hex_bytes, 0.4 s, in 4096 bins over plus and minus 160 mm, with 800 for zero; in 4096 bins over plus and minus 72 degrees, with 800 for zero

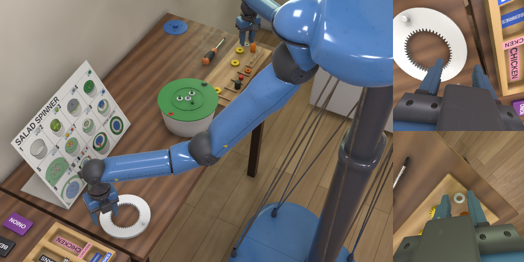R 221 1429 1827, 0 100 0, 92 0 40, 33. L -283 1401 915, 0 100 0, -86 0 -51, 56. Base. Camera 1458, 0 74 67, 100 0 0

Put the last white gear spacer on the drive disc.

8047FC8698007FF80DA5A80080080080080080066E800800800
